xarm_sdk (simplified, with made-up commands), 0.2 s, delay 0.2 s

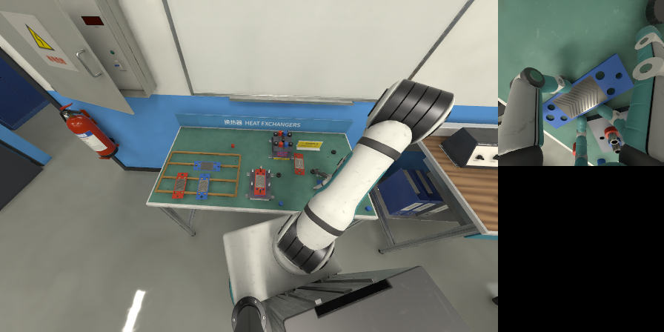R 283 -346 8, 0 0 -100, -33 -94 0, 57, tips 0 -36 139, 107 -35 133, 21 30 138, -21 30 139, -106 -34 136. Base. Camera 11 165 828, 56 -16 -82, -27 -96 0
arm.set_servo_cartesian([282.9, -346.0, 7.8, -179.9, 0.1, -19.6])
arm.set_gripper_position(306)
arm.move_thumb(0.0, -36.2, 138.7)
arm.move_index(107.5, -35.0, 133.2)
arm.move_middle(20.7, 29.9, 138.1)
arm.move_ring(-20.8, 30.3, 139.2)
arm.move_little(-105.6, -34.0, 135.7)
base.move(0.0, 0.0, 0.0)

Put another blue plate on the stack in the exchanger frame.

arm.set_servo_cartesian([283.3, -346.1, 16.6, -180.0, 0.1, -19.6])
arm.set_gripper_position(213)
arm.move_thumb(0.0, -30.5, 135.7)
arm.move_index(103.4, -33.4, 137.2)
arm.move_middle(18.7, 24.9, 136.1)
arm.move_ring(-19.3, 26.4, 137.8)
arm.move_little(-103.4, -33.8, 136.8)
base.move(0.0, 0.1, 0.0)
